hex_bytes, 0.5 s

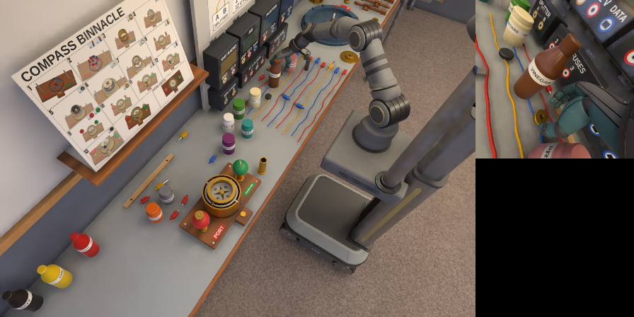R 214 1023 1148, 0 100 0, -100 0 5, 41, tips 13 13 104, 20 66 105, 5 66 105. Base. Camera 1069, 1 85 53, 100 -1 0

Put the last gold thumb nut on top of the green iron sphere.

7FD80294A8008008007F5800800800800800800800800800800800800
